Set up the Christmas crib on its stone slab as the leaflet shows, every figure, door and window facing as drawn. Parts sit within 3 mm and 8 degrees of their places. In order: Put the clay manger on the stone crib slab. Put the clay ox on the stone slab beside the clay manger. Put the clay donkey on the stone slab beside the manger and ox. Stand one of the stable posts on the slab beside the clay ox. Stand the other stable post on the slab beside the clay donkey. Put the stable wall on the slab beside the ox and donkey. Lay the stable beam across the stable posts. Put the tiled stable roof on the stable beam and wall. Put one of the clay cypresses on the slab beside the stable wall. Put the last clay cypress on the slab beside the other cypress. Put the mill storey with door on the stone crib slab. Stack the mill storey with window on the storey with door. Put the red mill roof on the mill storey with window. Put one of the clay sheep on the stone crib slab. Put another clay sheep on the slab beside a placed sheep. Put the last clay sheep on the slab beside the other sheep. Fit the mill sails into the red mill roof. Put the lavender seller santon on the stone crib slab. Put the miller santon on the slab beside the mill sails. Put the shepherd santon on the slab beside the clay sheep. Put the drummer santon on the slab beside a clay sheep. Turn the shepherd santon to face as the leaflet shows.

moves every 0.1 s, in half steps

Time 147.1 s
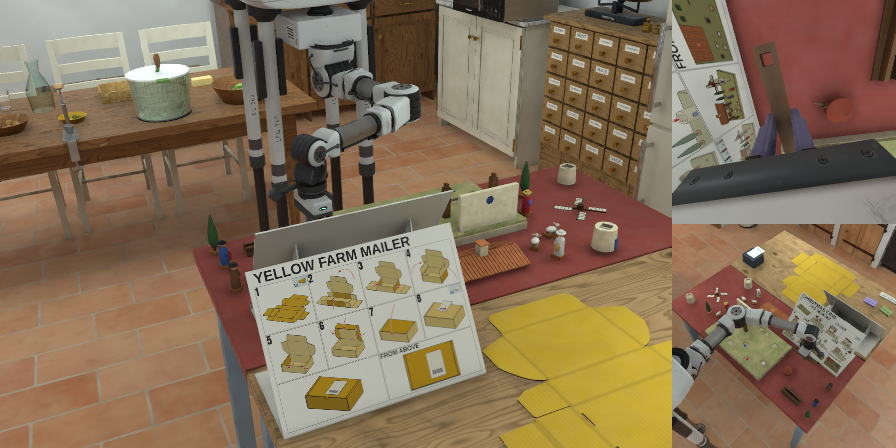C527 R477684592499600499455500590021e535626663

R561422538
R579444550502502499500
R590466558
R593480559503504501500
R597492562
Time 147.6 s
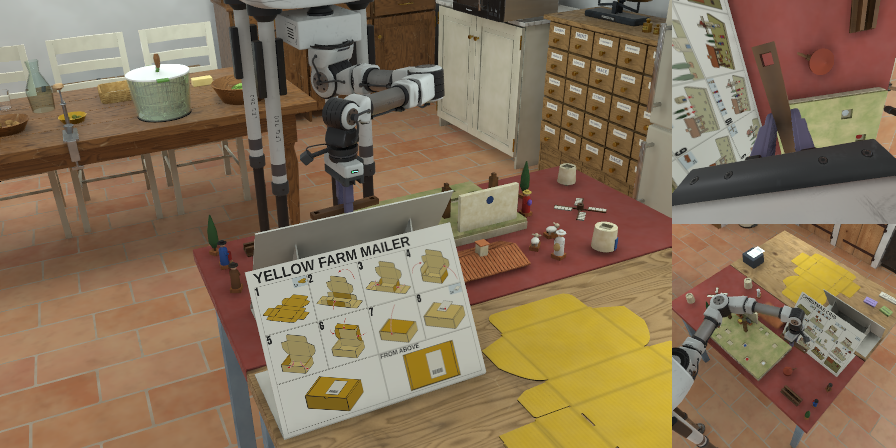C527 R498670605500600500457500590021e552618677

R598496561500502500500
R597498562500502500500
R597498562502504499500
R597498562
R597498562500502500500e545508587
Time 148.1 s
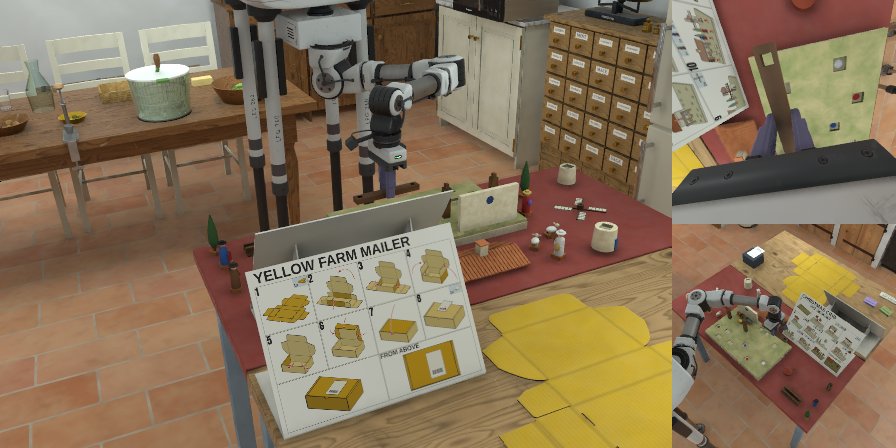C527 R523669621500600500459500591021e569618699

R597498562500502500500e540510592
R598498561500504500500e533510587
R597496562
R597498562502502499500
R597500562502502499500
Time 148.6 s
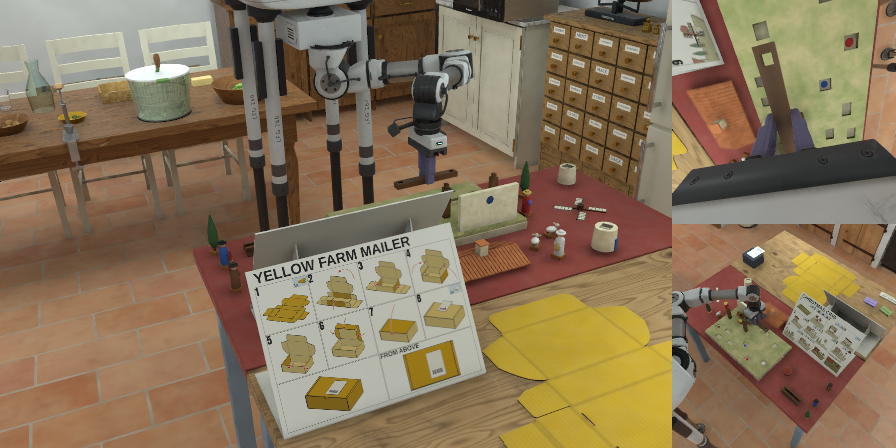C527 R549669637500600500462500592021e577620723

R598498561
R596498560500502500500
R592500557
R578508549
R562518539
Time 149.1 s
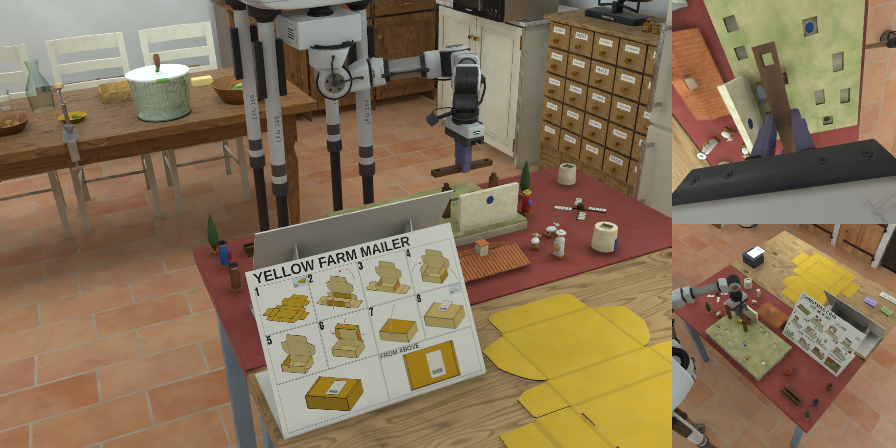C527 R573669652499600500463500593021e579622742

R536528524
R515532510500502500500
R503522501
R500508500
hold
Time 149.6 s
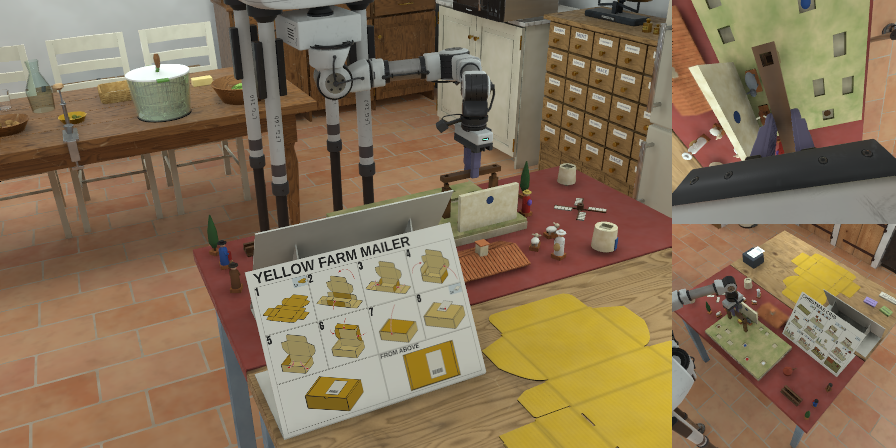C527 R578675655499600500464500593021e579625745

hold
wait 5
R500504500
R499510498502498499500
R499512498
R500510500
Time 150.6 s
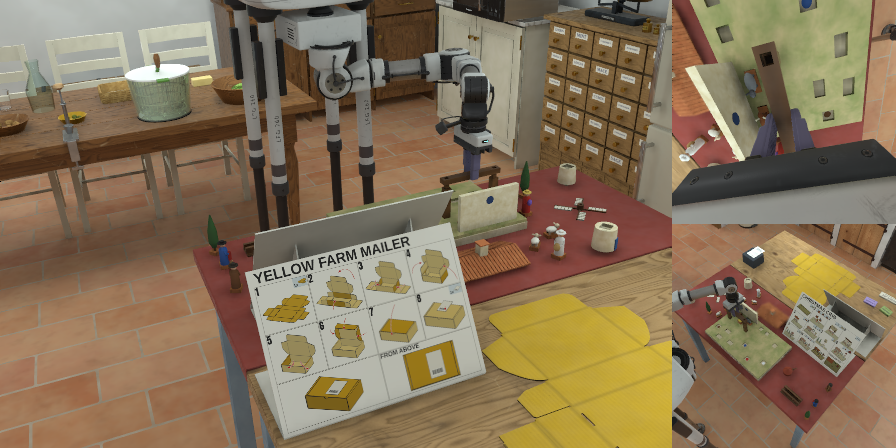C527 R578676655500600501463499593021e579625745

R501510502
R500512500
R500514500e500514500
R500512500
R500508500
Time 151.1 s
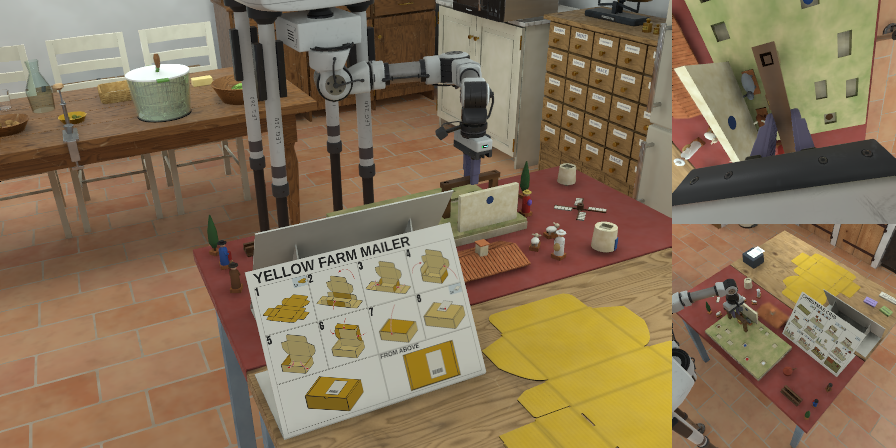C527 R578680655500600500463500593021e580628745

hold
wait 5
R500502500500500500511
hold
hold
hold
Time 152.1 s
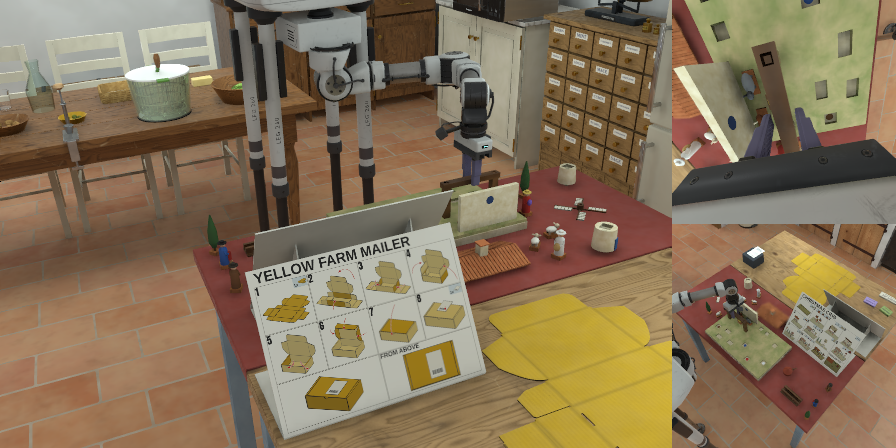C527 R578680655500600500463500593032e580628745

hold
hold
R500488500
R500468500
R500448487
R499438464
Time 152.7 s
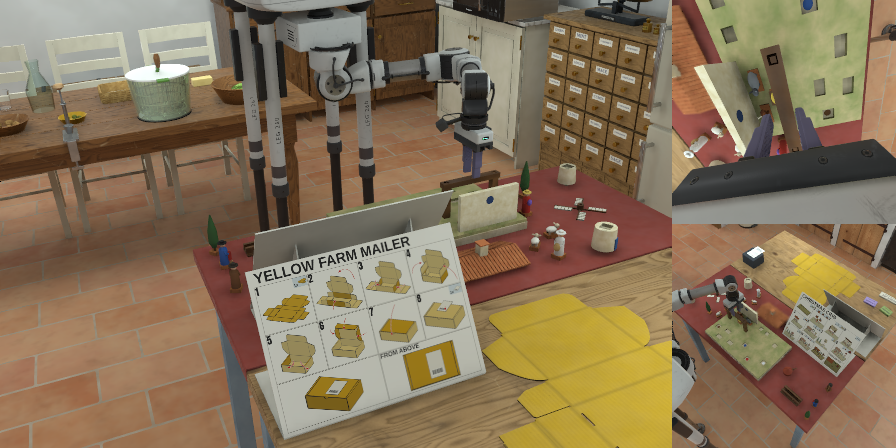C527 R578672653500600500463500593032e579625744

R497446436500500500512
R496470409
R497494393
R497512388
R495520389
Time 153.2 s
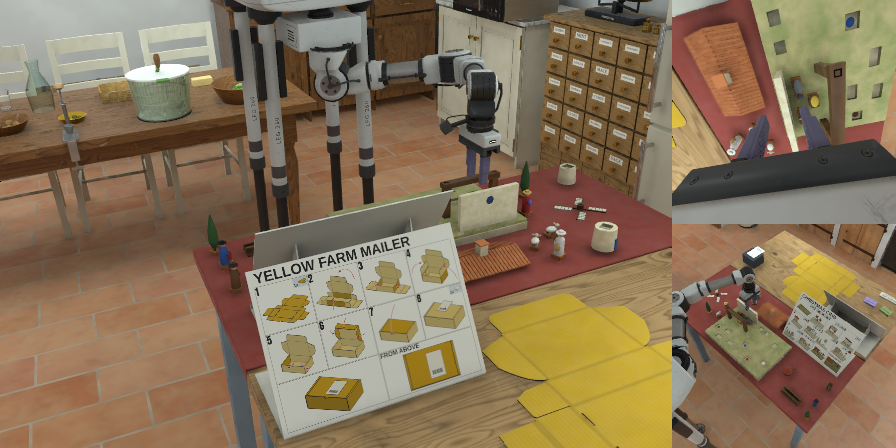C527 R577668628499600501463499593044e577620720

R496524391
R496530391
R498540394
R495552407
R497564427
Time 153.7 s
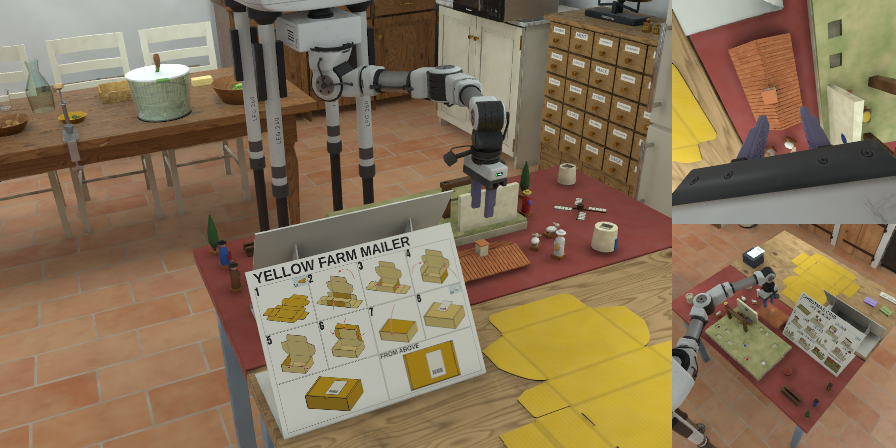C527 R575677602499600501463499593044e566624693

R499566451
R501560477
R502542492
R502520499
hold
